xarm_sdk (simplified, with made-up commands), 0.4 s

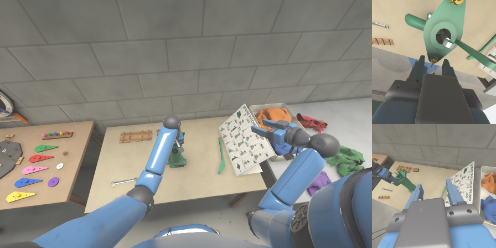R 475 -376 509, 79 36 -50, 42 -91 0, 60. L 528 5 294, 0 0 -100, 15 -99 0, 46. Base. Camera 106 -9 1024, 63 -7 -78, -11 -99 0
right.set_servo_cartesian([474.8, -375.6, 509.3, 179.5, -60.1, 25.4])
right.set_gripper_position(539)
left.set_servo_cartesian([527.6, 4.9, 293.6, -179.9, 0.0, 8.6])
left.set_gripper_position(417)
base.move(0.0, 0.0, 0.0)

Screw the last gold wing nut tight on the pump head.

right.set_servo_cartesian([474.9, -375.5, 509.3, 179.5, -60.1, 25.4])
right.set_gripper_position(534)
left.set_servo_cartesian([527.7, 4.7, 292.7, -179.9, 0.0, 60.0])
